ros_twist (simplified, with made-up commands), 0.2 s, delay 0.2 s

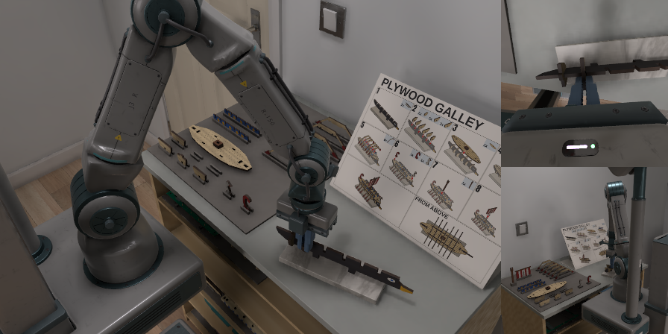R 348 -243 63, 0 1 -100, 25 -97 -1, 5. Base. Camera -158 -674 840, 50 58 -65, 73 -68 -5

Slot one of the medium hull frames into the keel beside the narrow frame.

twist: {linear: {x: 0.000, y: 0.000, z: 0.000}, angular: {x: 0.00, y: 0.00, z: 0.00}}
gripper: {position: 0.000}
cmd_vel: {linear: {x: 0.000, y: 0.000}, angular: {z: 0.00}}
